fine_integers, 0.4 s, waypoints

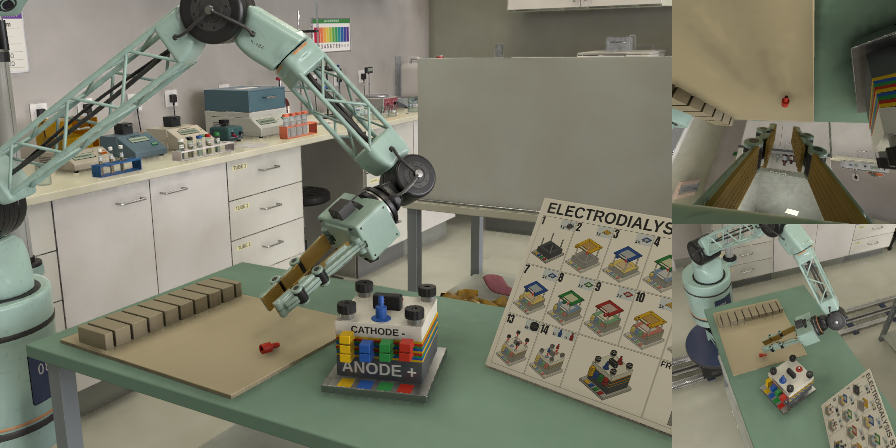R 700 -189 951, -61 -62 -50, 71 -70 0, 32. Base. Camera 1005 -1465 1397, -15 96 -23, 99 15 -3
69992,-18917,95140,22414,9314,-12943,3188,0,0,0

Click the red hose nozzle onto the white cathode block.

69745,-18800,91973,22349,9314,-13047,3199,8,7,-1
